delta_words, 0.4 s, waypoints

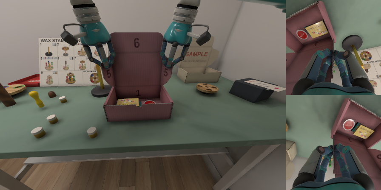R 98 79 365, -11 97 22, -93 -18 31, 0, tips 0 -6 123, 8 0 123, 0 7 123, -7 0 122. L -135 80 354, 7 97 23, -87 17 -47, 1, tips 0 6 122, 8 0 122, 0 -8 122, -6 0 123. Base. Head -3 30. Camera 1105, 0 50 87, 100 0 0

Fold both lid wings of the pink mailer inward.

R left 11 up 1 near 4 cw 17t500531473i460500458m500459457r538500459 L right 13 near 2 ccw 17 tipleft 1 close 1t500471475i461500459m500539460r538500457 B500500500
